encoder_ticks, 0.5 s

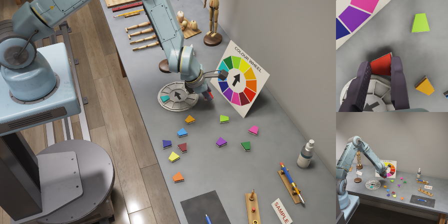R joints -5 61 -36 107 105 34 73, 607 -193 724, 43 -13 -89, -30 -95 -1, 29. Torso joints 467. Camera 271 -939 1576, 16 64 -75, 95 -32 -7
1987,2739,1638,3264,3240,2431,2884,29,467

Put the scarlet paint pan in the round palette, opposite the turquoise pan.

2021,2725,1667,3263,3133,2534,2663,24,467
